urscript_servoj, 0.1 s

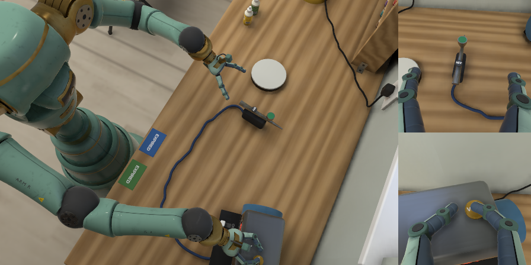R joints 68 9 -46 47 20 -42 118, 673 -88 219, 85 9 -51, 10 -99 0, 12, tips 0 -12 96, 0 11 97. L joints 3 43 6 121 -147 63 -73, 431 295 189, 81 -2 -59, -3 -100 0, 83, tips 0 50 97, 0 -49 97. Torso joints 412. Camera 561 -162 999, -17 32 -93, 88 48 0
servoj([1.1798, 0.1578, -0.8028, 0.8197, 0.3577, -0.7316, 2.0635]) # right
rq_move(219) # right
set_thumb([0.000, -0.012, 0.096]) # right
set_index([0.000, 0.011, 0.097]) # right
servoj([0.0531, 0.7518, 0.0972, 2.1146, -2.5613, 1.1048, -1.2684]) # left
rq_move(0) # left
set_thumb([0.000, 0.050, 0.097]) # left
set_index([0.000, -0.049, 0.097]) # left
set_torso([0.412])

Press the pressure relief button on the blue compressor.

servoj([1.1867, 0.1334, -0.8030, 0.7520, 0.3577, -0.6857, 2.0512]) # right
